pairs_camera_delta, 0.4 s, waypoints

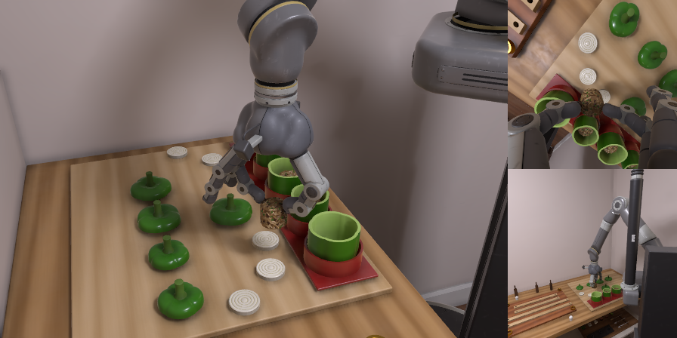R 30 55 796, 0 87 50, -85 -26 46, 34, tips 0 -31 158, 30 101 174, 0 27 161, -30 100 173. Base. Camera 569, -1 -87 -50

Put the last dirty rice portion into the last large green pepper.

position x=+86 y=-7 z=-13 rotation rx=-0.6 ry=-8.3 rz=-6.6 grip=-14 thumb thumb_x=+0 thumb_y=+3 thumb_z=-1 index index_x=+0 index_y=+0 index_z=+0 middle middle_x=+0 middle_y=-4 middle_z=-2 ring ring_x=+0 ring_y=+0 ring_z=+0 | base forward=+1 left=+0 turn_left=+0.1
